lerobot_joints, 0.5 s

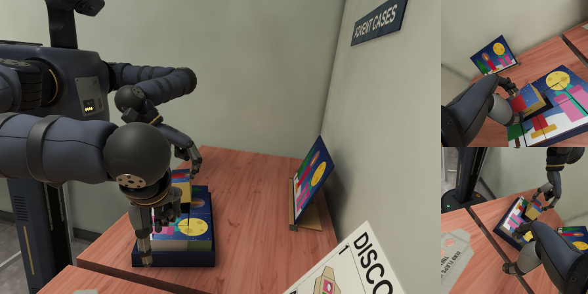R joints 78 74 -79 80 124 -91 -98, 463 -427 118, 6 1 -100, -21 98 0, 67, tips 15 5 124, 23 87 125, 6 88 125, -10 40 66, -22 39 60. L joints 92 -14 -96 92 51 -100 115, 455 -179 137, 13 -4 -99, -98 -18 -12, 46, tips 16 -15 125, 24 -76 125, 7 -76 125, -10 -43 56, -22 -42 51. Torso joints 697. Base. Camera 600 -798 418, -7 95 -31, 99 10 7
{"right_j1.pos": 78.2, "right_j2.pos": 74.1, "right_j3.pos": -78.8, "right_j4.pos": 80.0, "right_j5.pos": 123.8, "right_j6.pos": -90.6, "right_j7.pos": -97.7, "right_grip.pos": 70, "right_thumb_x.pos": 14.6, "right_thumb_y.pos": 5.2, "right_thumb_z.pos": 124.4, "right_index_x.pos": 23.3, "right_index_y.pos": 87.0, "right_index_z.pos": 125.2, "right_middle_x.pos": 6.4, "right_middle_y.pos": 88.2, "right_middle_z.pos": 124.9, "right_ring_x.pos": -9.7, "right_ring_y.pos": 40.4, "right_ring_z.pos": 65.7, "right_little_x.pos": -21.5, "right_little_y.pos": 38.6, "right_little_z.pos": 59.8, "left_j1.pos": 92.5, "left_j2.pos": -13.5, "left_j3.pos": -95.5, "left_j4.pos": 91.7, "left_j5.pos": 51.2, "left_j6.pos": -99.9, "left_j7.pos": 115.0, "left_grip.pos": 48, "left_thumb_x.pos": 15.7, "left_thumb_y.pos": -15.1, "left_thumb_z.pos": 124.6, "left_index_x.pos": 23.6, "left_index_y.pos": -75.7, "left_index_z.pos": 125.4, "left_middle_x.pos": 6.5, "left_middle_y.pos": -75.7, "left_middle_z.pos": 125.4, "left_ring_x.pos": -10.0, "left_ring_y.pos": -43.0, "left_ring_z.pos": 55.9, "left_little_x.pos": -22.0, "left_little_y.pos": -41.9, "left_little_z.pos": 50.7, "t1.pos": 697.3, "forward.pos": 0.0, "left.pos": 0.0, "turn_left.pos": 0.0}

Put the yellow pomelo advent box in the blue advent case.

{"right_j1.pos": 78.2, "right_j2.pos": 74.2, "right_j3.pos": -78.8, "right_j4.pos": 80.1, "right_j5.pos": 123.9, "right_j6.pos": -90.6, "right_j7.pos": -97.7, "right_grip.pos": 70, "right_thumb_x.pos": 14.7, "right_thumb_y.pos": 5.3, "right_thumb_z.pos": 124.4, "right_index_x.pos": 23.3, "right_index_y.pos": 87.3, "right_index_z.pos": 125.2, "right_middle_x.pos": 6.3, "right_middle_y.pos": 88.2, "right_middle_z.pos": 124.8, "right_ring_x.pos": -9.8, "right_ring_y.pos": 40.5, "right_ring_z.pos": 65.5, "right_little_x.pos": -21.3, "right_little_y.pos": 38.6, "right_little_z.pos": 59.9, "left_j1.pos": 92.2, "left_j2.pos": -15.5, "left_j3.pos": -95.6, "left_j4.pos": 89.6, "left_j5.pos": 50.4, "left_j6.pos": -99.5, "left_j7.pos": 115.0, "left_grip.pos": 32, "left_thumb_x.pos": 16.1, "left_thumb_y.pos": -26.9, "left_thumb_z.pos": 123.4, "left_index_x.pos": 23.4, "left_index_y.pos": -69.3, "left_index_z.pos": 124.6, "left_middle_x.pos": 6.3, "left_middle_y.pos": -70.2, "left_middle_z.pos": 124.1, "left_ring_x.pos": -10.2, "left_ring_y.pos": -43.2, "left_ring_z.pos": 55.8, "left_little_x.pos": -21.6, "left_little_y.pos": -41.9, "left_little_z.pos": 50.6, "t1.pos": 697.4, "forward.pos": 0.0, "left.pos": 0.0, "turn_left.pos": 0.0}
